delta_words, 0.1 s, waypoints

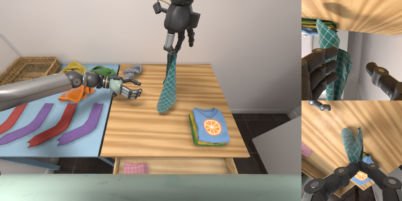R 80 260 394, 0 100 0, 65 0 76, 0, tips 0 0 140, 23 90 139, 0 15 148, -23 89 139. L -68 501 436, 95 31 4, -5 1 100, 44, tips 0 32 145, 23 -30 147, 0 -30 147, -23 -30 147. Base. Head 0 54. Camera 1446, 0 82 58, 100 0 0

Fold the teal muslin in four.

R right 0 cw 1t500502499i500500500m500495498r500500500 L right 0 tipleft 1 open 1t500500500i500499500m500500500r500500500 B500500500 E500500
